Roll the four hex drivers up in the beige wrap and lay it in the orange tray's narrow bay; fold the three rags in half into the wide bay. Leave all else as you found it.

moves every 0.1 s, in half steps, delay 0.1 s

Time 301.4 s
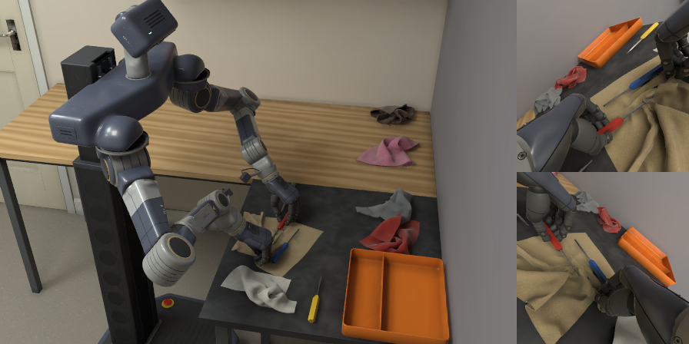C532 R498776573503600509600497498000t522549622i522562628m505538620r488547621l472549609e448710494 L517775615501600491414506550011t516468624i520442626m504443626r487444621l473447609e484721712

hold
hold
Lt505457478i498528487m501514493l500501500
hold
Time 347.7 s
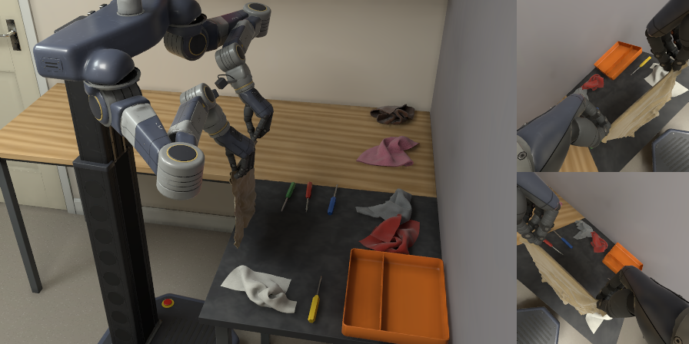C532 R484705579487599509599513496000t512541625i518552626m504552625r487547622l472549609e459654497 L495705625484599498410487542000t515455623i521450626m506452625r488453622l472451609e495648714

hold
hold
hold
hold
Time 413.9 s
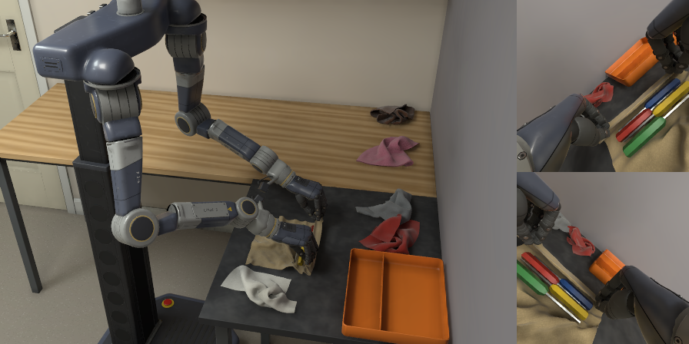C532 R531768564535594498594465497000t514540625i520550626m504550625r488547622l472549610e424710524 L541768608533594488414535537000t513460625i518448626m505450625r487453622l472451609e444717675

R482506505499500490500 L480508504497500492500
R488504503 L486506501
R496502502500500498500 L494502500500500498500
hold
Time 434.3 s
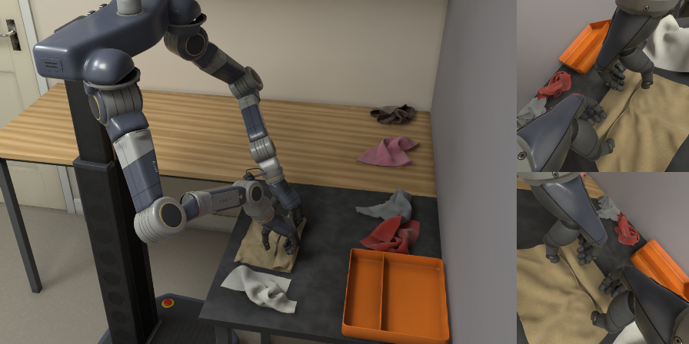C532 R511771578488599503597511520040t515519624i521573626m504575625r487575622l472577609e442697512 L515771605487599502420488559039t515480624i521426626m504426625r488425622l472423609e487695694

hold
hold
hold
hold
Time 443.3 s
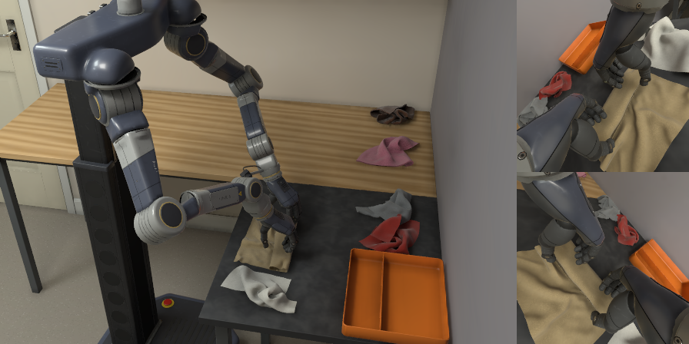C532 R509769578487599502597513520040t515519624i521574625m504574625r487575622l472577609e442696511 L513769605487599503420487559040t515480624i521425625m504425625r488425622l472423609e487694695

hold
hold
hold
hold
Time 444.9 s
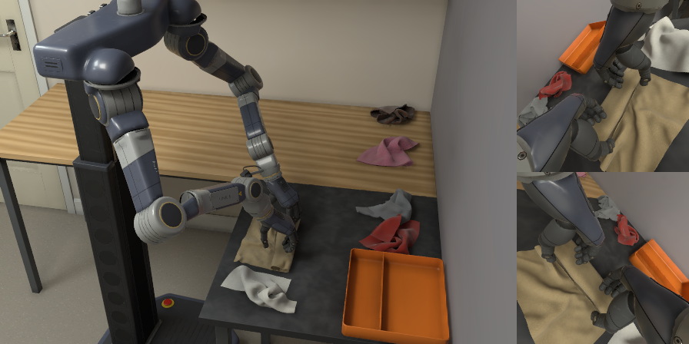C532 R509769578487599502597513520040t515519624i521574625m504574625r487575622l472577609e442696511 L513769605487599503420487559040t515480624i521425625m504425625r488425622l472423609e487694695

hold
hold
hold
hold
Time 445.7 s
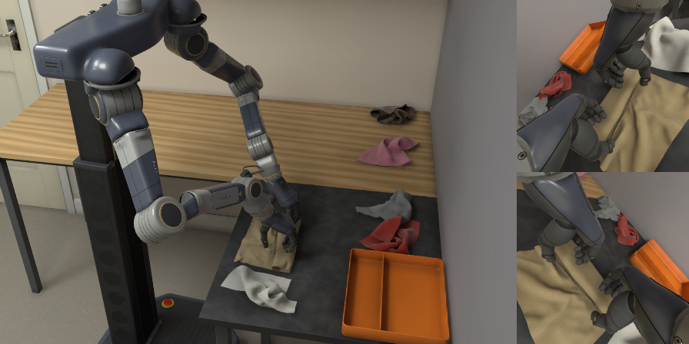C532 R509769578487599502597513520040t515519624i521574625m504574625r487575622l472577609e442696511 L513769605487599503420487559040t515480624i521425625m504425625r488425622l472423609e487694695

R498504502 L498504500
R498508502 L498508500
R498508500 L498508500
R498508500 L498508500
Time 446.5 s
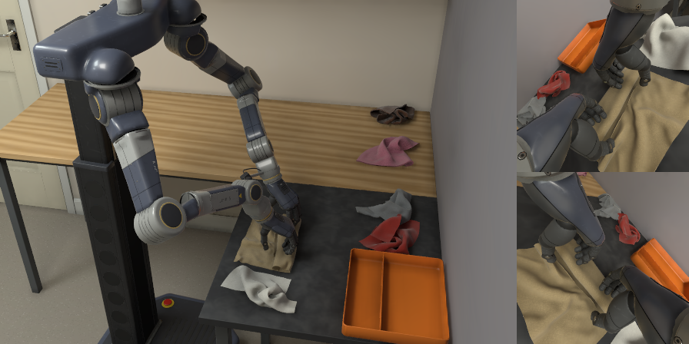C532 R510771578487599502597513520040t515519624i521574625m504574625r487575622l472577609e442697512 L513771605487599503420487559040t515480624i521425625m504425625r488425622l472423609e486695694

R498500500i501500500
R496502500
L496502502
R494502502 L494502502
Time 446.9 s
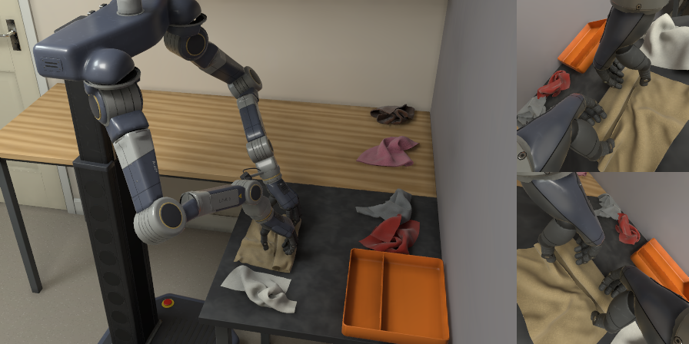C532 R509771578487599502597513520040t515519624i521574625m504574625r487575622l472577609e442697512 L513771605487599503420488559040t515480624i521426625m504425625r488425622l472423609e486695695

R492502503 L492502501i501501500
R490502503 L490502501
R488502501 L488502503
R484502501i500501501e498498496 L486502503
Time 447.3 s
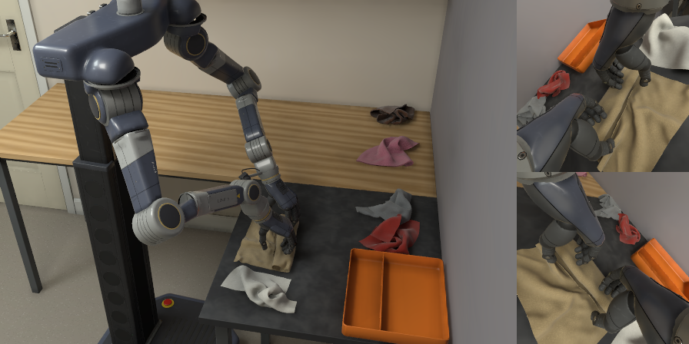C532 R508771578487599502597512520040t515519624i521574625m504574625r487575622l472577609e441698512 L512771606487599503420488559040t515480624i521426625m504425625r488425622l472423609e485695695

R482502503 L484500505
R480502504 L482500505
R478504504 L482502505i499500500
R476504504 L478504504
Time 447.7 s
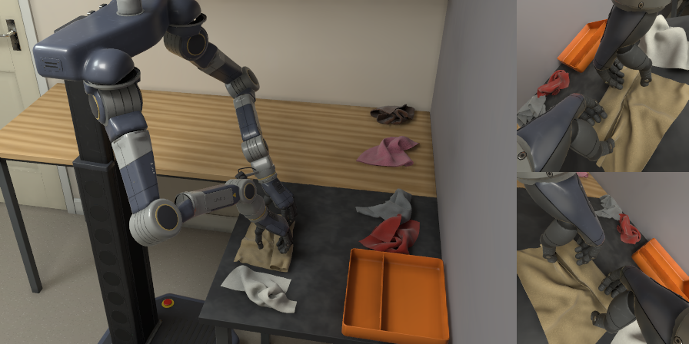C532 R505770579487599502597512520040t515519624i521573626m504573625r487575622l472577609e439698511 L509771606487599503420488559040t515480624i522426625m504425625r488425622l472423609e484696696

R474504504i499502500m500502501 L475504506
R472502504i500501500 L475504508
R471500506m500503501 L475504508
Ri500499499 L482506505
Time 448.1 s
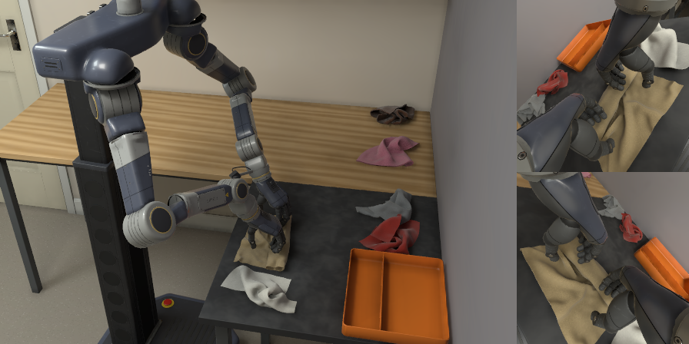C532 R500771580487599502597512520040t515519624i521575626m504574625r487575622l472577609e436699511 L504771607488599503420488559039t515480624i521427625m504425625r488425622l472423609e481696698

R494498502m501500500 Li500499500
Rm500499500
Lm500498501
R498498500
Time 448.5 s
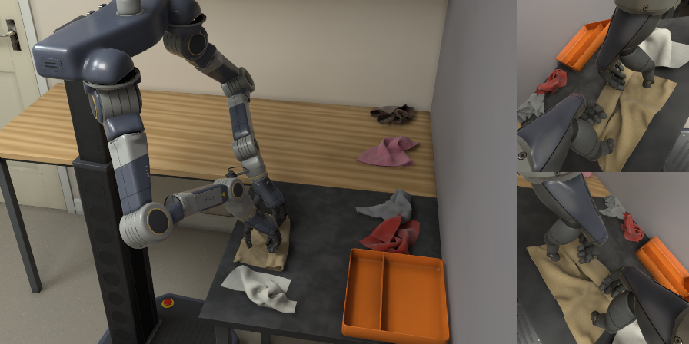C532 R498771580487599502597513520040t515519624i521574625m504575626r487575622l472577609e434699511 L502771607488599503420488559039t515480624i521426625m504427624r488425622l472423609e480697698

R498482500 Lm500497502
R498470500
R508478499 Lm500496502
R520492498
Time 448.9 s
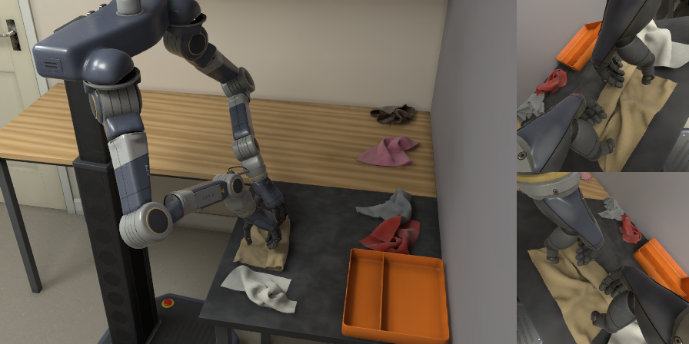C532 R498767580487599502597513520040t515519624i521574625m504574626r487575622l472577609e435698510 L502771607488599503420488559039t515480624i521426625m504427625r488425622l472423609e480697698

R533498494 Lm500495502
R539500491e530490500
R539500491
R533500492 Lm500495502
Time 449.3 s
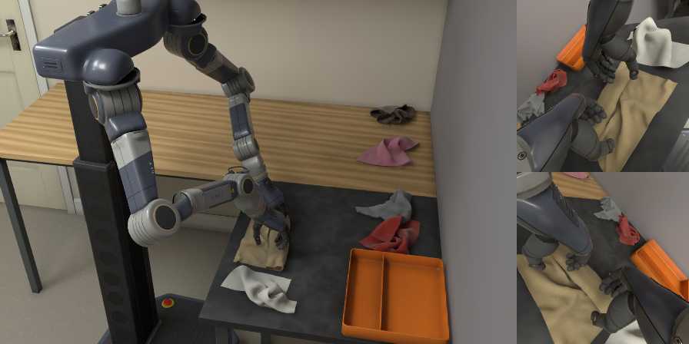C532 R504767579486599502597513520040t515519624i521574625m504574626r487575622l472577609e439697510 L502771607488599503420488559039t515480624i521426625m504427625r488425622l472423609e480697698

R520506496
R510512497 Lm500494502
R502510500
hold
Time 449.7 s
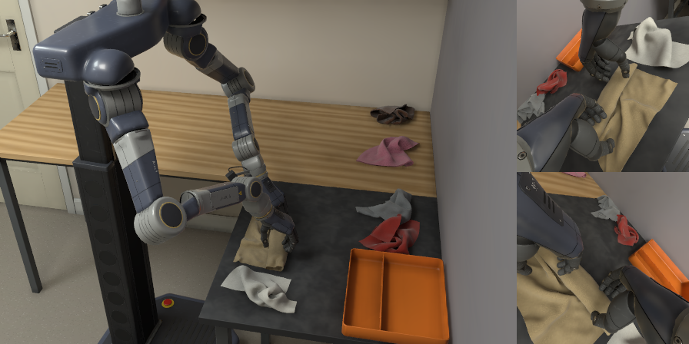C532 R510768578486599502597513520040t515519624i521574625m504574626r487575622l472577609e443696511 L502771607488599503420488559039t515480624i521426625m504426625r488425622l472423609e480697698

hold
hold
Lm499495502
Lm499495503
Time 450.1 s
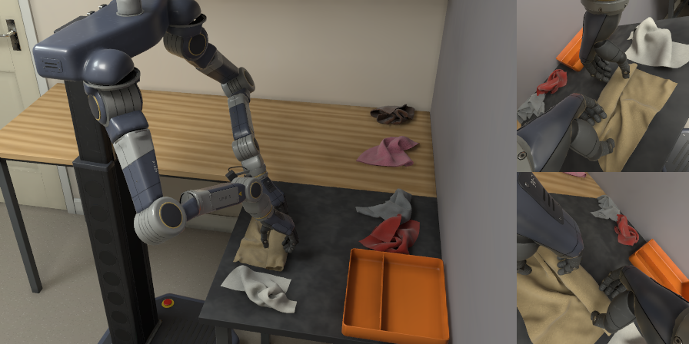C532 R510769578487599502597513520040t515519624i521574625m504574626r487575622l472577609e443697511 L502771607488599503420488559040t515480624i521426625m504426625r488425622l472423609e480697698

R498504500
R500508500
R500510500 L498506504
R498508502
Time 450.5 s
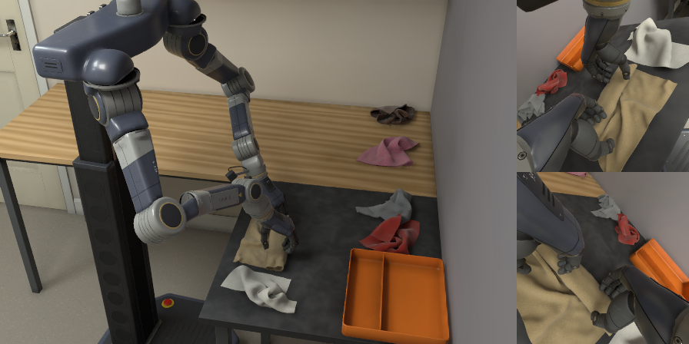C532 R510770578487599502597513520040t515519624i521574625m504574626r487575622l472577609e442697511 L502770607488599503420489559040t515480624i521426625m504425626r488425622l472423609e480697698

R498506502
hold
hold
R498500500 Lm500496501
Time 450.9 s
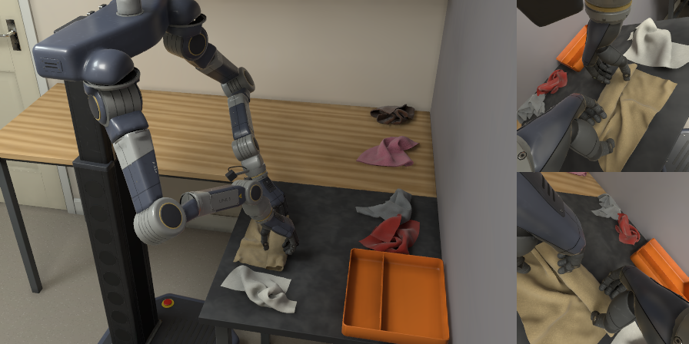C532 R510771578487599502597512520040t515519624i521574625m504574625r487575622l472577609e442697512 L502770607488599503420489559040t515480624i521426625m504425626r488425622l472423609e480697698

hold
Rm500501500
hold
hold
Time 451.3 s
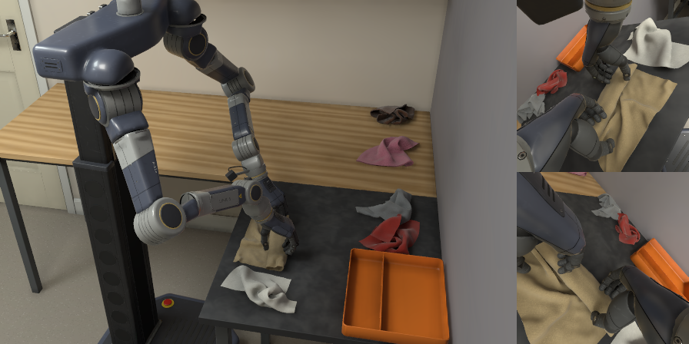C532 R510771578487599502597513520040t515519624i521574625m504574625r487575622l472577609e442697512 L502770607488599503420488559040t515480624i521426625m504425625r488425622l472423609e480697698

hold
Ri500500501
Lm500497501
hold
hold
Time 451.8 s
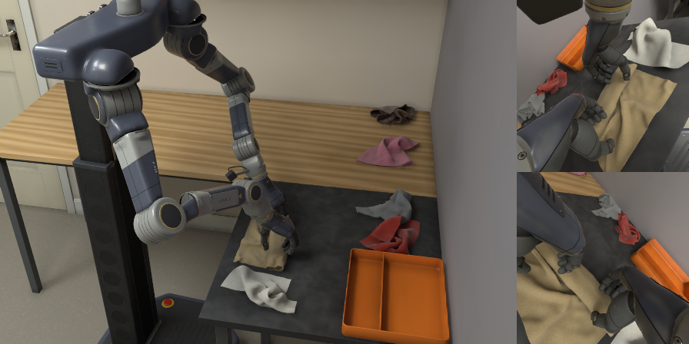C532 R510771578487599502597513520040t515519624i521574626m504575625r487575622l472577609e442697512 L502770607488599503420488559040t515480624i521426625m504425625r488425622l472423609e480697698

hold
hold
Ri501501500
Lm499498502
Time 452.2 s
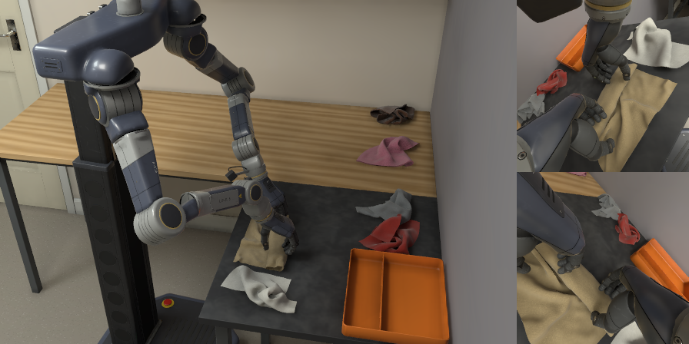C532 R510771578487599502597512520040t515519624i521574626m504575625r487575622l472577609e442697512 L502770607488599503420488559040t515480624i521426625m504425625r488425622l472423609e480697698

hold
hold
hold
Ri500502500
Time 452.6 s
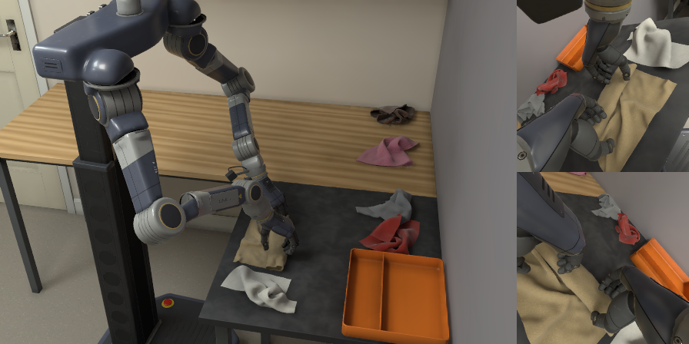C532 R510771578487599502597513520040t515519624i522574626m504575625r487575622l472577609e442697512 L502770607488599503420488559040t515480624i521426625m504426625r488425622l472423609e480697698

Rm500499500
Ri499502500
hold
Lm500496501
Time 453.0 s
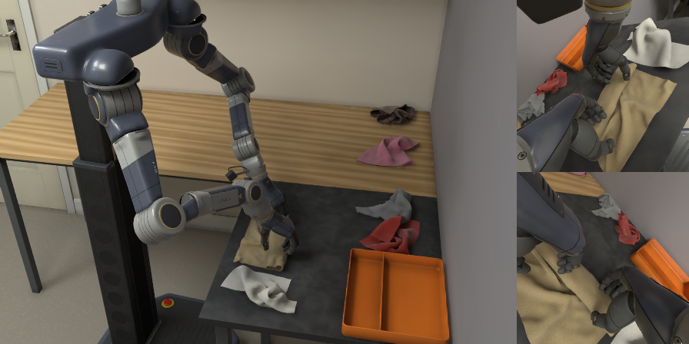C532 R510771578487599502597513520041t515519624i521575625m504575625r487575622l472577609e442697512 L502770607488599503420488559039t515480624i521426625m504426625r488425622l472423609e480697698

hold
Ri500500499
hold
hold
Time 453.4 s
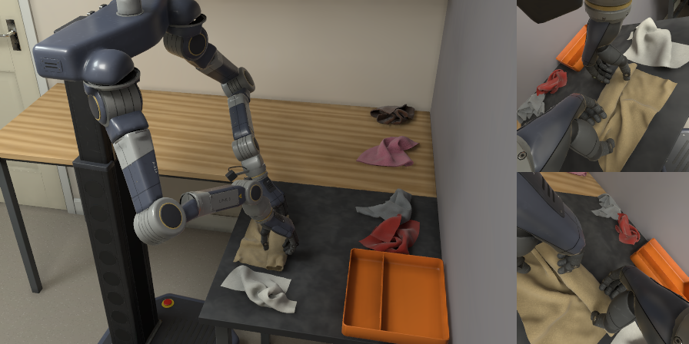C532 R510771578487599502597513520041t515519624i521575625m504574625r487575622l472577609e442697512 L502770607488599503420488559040t515480624i521426625m504425625r488425622l472423609e480697698

Ri500499501
Rm500501500
hold
Lm499497502
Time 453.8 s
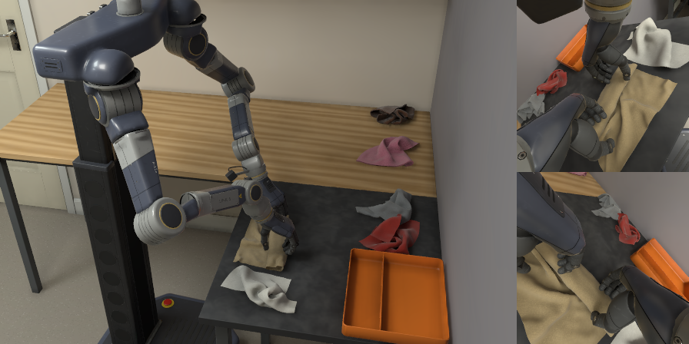C532 R510771578487599502597513520040t515519624i521574625m504574625r487575622l472577609e442697512 L502770607488599503420488559040t515480624i521426625m504425625r488425622l472423609e480697698

hold
hold
Ri501501500
hold
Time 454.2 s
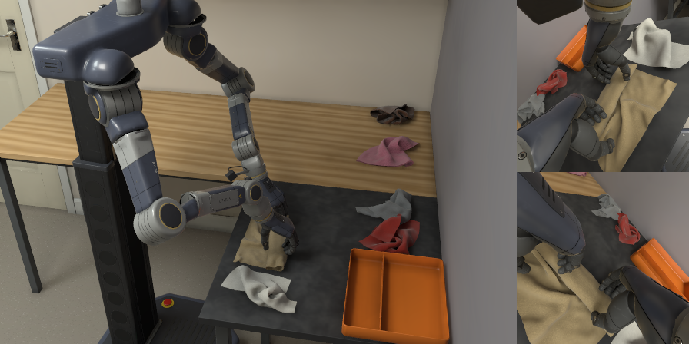C532 R510771578487599502597513520040t515519624i521574625m504575625r487575622l472577609e442697512 L502770607488599503420488559040t515480624i521426625m504426625r488425622l472423609e480697698

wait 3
Lm500497501
hold
hold
Ri499501500
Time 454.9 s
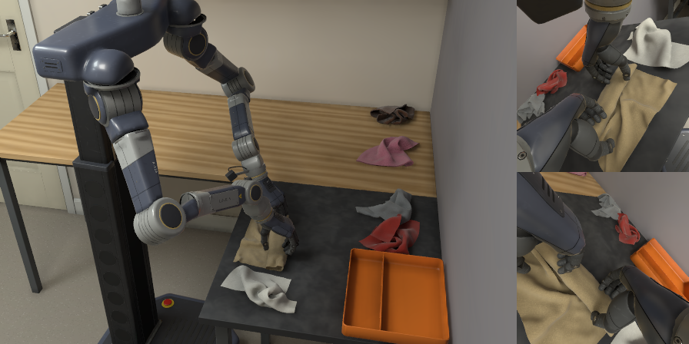C532 R510771578487599502597513520041t515519624i521574625m504575625r487575622l472577609e442697512 L502770607488599503420488559040t515480624i521426625m504426625r488425622l472423609e480697698

hold
hold
hold
hold
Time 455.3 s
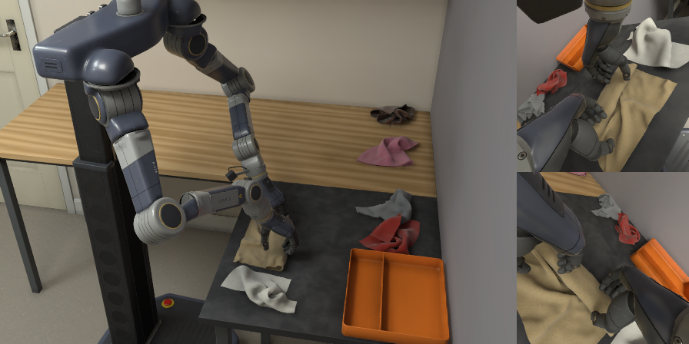C532 R510771578487599502597513520041t515519624i521575625m504575625r487575622l472577609e442697512 L502770607488599503420488559040t515480624i521426625m504426625r488425622l472423609e480697698

hold
Ri501500500
hold
Lm500496502
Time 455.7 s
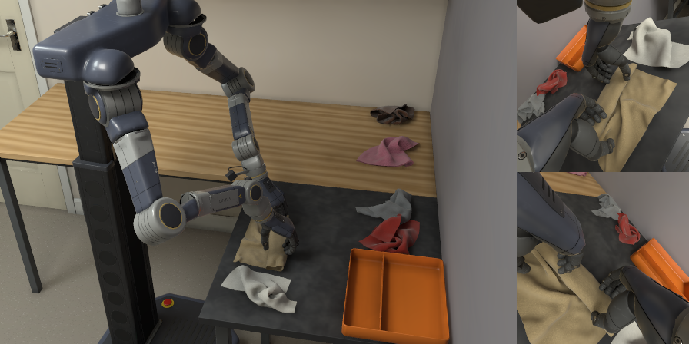C532 R510771578487599502597513520041t515519624i521575625m504575625r487575622l472577609e442697512 L502770607488599503420488559040t515480624i521426625m504426625r488425622l472423609e480697698

hold
hold
R496500502 L500498504
R492500501 L498488504
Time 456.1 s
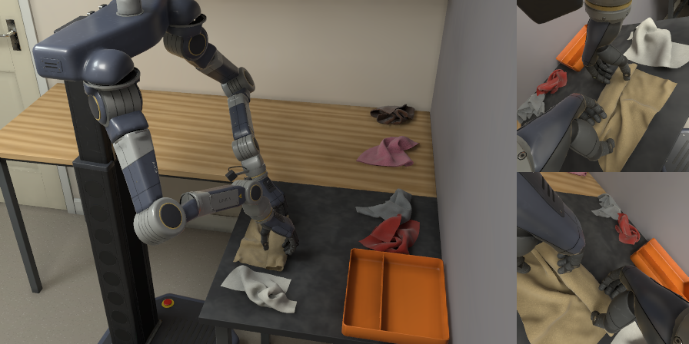C532 R510771578487599502597513520041t515519624i521574625m504575625r487575622l472577609e442697512 L502770607488599503420488559040t515480624i521426625m504425625r488425622l472423609e480697698

R490502501 L498482502m500498501
R490502503i499500500m500499500 L498482500m500501499
R488502503 L502488498m500503498
R488502501 L508494497e514492495
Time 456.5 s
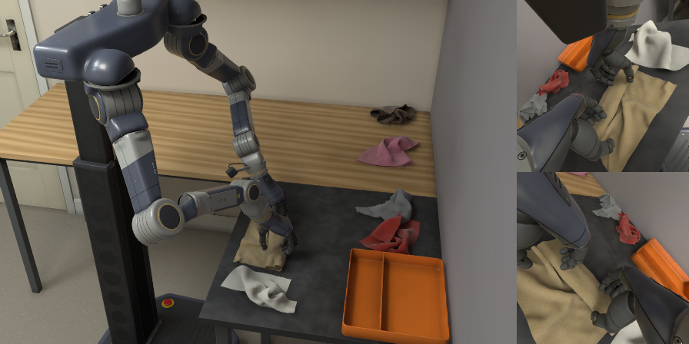C532 R508771578487599502597512520040t515519624i521574625m504575625r487575622l472577609e441698512 L502767608487599503420488559041t515480624i521426625m504423627r488425622l472423609e481696699

R488502501 L518498497
R488502501 L524500496m500501500
R488502501m500502501 L525500494
R488502501i501500500 L523498494
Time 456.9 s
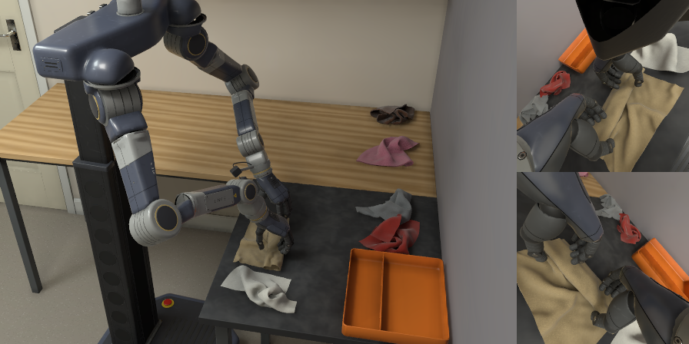C532 R506771579487599502597512520040t515519624i520574625m504573625r487575622l472577609e439698512 L506767607487599504420487559040t515480624i521426625m504425625r488425622l472423609e484694698

R486502503 L516504495
R484502503 L510512499
R488502501m501503501 L502512500
Rm501503501 L500504500
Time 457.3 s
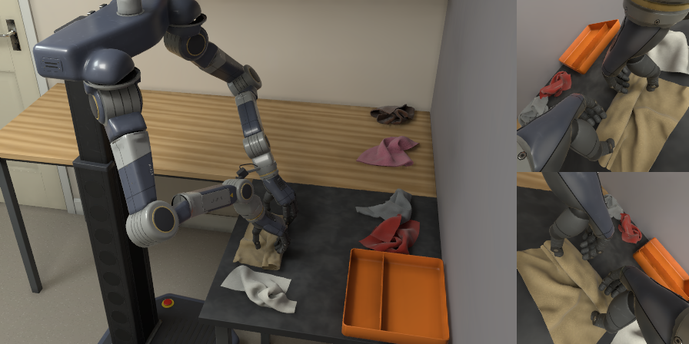C532 R503771579487599502597512520040t515519624i521574625m504573625r487575622l472577609e437699511 L510768606487599504420487559040t515480624i521426625m504426625r488425622l472423609e486694696

R498500500
hold
Rm500503501 L498500500
hold
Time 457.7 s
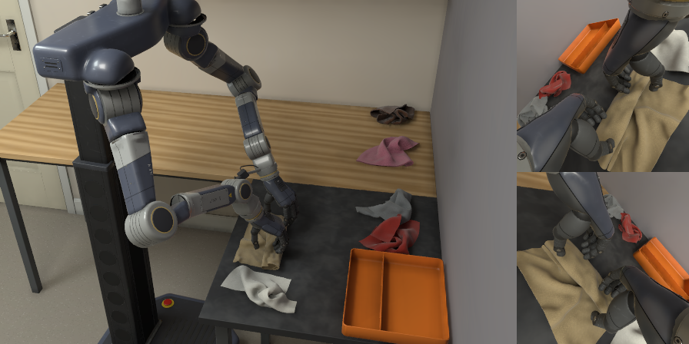C532 R503771579487599502597513520040t515519624i521574625m505574625r487575622l472577609e437699511 L511769606487599504420487559040t515480624i521426625m504426625r488425622l472423609e485695696

Rm499503501
hold
L498502500
L498506500
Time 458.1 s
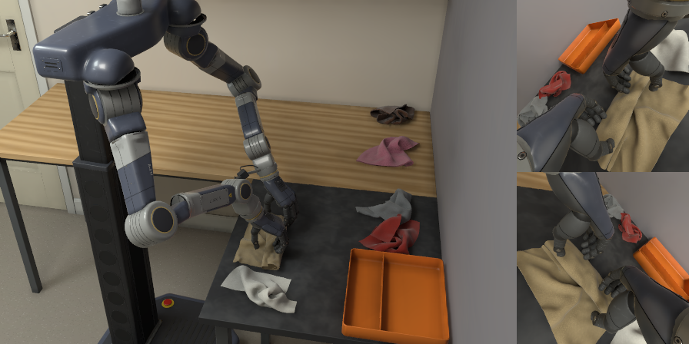C532 R503771579487599502597513520040t515519624i521574625m504574625r487575622l472577609e437699511 L510769606487599504420487559040t515480624i521426625m504426625r488425622l472423609e485695696

L498510500
L498510502
L498508502
hold
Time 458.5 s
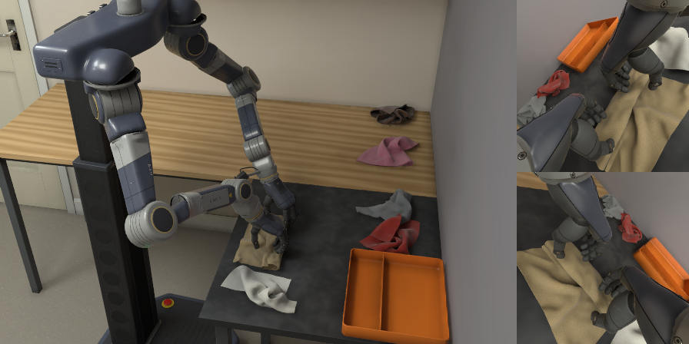C532 R503771579487599502597513520040t515519624i521574625m504575625r487575622l472577609e437699511 L510771606487599504420487559040t515480624i521426625m504426625r488425622l472423609e485695695

Rm500502501
hold
hold
R496502502 L494500502
